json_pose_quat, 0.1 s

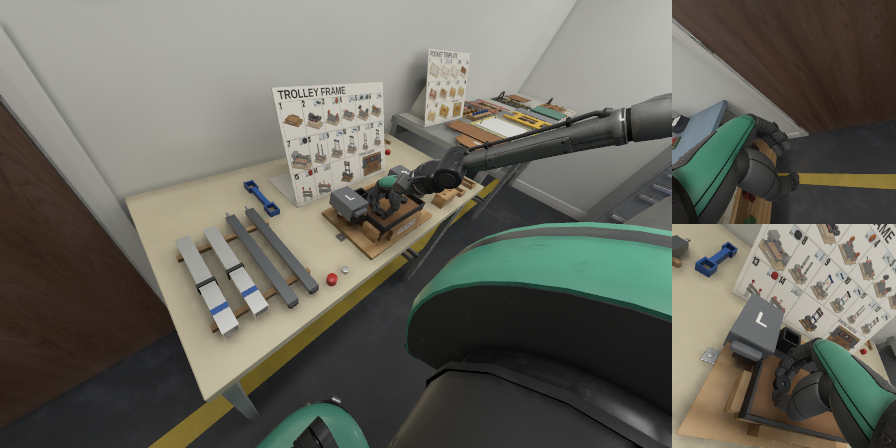R 389 -493 825, -1 0 -100, 98 -19 -1, 17, tips 15 33 123, 24 64 125, 6 66 124, -10 41 59, -21 40 53. L 392 498 928, 0 0 -100, -90 -44 0, 31, tips 15 -24 125, 24 -70 125, 6 -70 125, -10 -40 66, -21 -39 60. Base. Head -42 34. Camera 170 -58 1200, 46 -55 -69, -65 -74 16
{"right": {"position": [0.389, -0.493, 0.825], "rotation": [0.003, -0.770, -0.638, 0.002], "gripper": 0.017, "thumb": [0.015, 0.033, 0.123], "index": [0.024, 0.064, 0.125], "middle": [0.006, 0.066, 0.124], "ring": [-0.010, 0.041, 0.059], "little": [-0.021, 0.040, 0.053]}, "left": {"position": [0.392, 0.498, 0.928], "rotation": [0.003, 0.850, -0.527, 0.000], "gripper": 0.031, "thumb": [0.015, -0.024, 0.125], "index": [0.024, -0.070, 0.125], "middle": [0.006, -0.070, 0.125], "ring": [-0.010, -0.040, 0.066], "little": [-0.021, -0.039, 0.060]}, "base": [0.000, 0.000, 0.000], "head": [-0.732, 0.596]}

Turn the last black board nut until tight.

{"right": {"rotation": [0.004, -0.818, -0.576, 0.001], "gripper": 0.002, "thumb": [0.016, 0.043, 0.120], "index": [0.023, 0.059, 0.124], "middle": [0.006, 0.060, 0.122], "ring": [-0.010, 0.041, 0.056], "little": [-0.021, 0.041, 0.051]}, "left": {"position": [0.391, 0.497, 0.929], "thumb": [0.015, -0.023, 0.125], "ring": [-0.009, -0.040, 0.066]}}
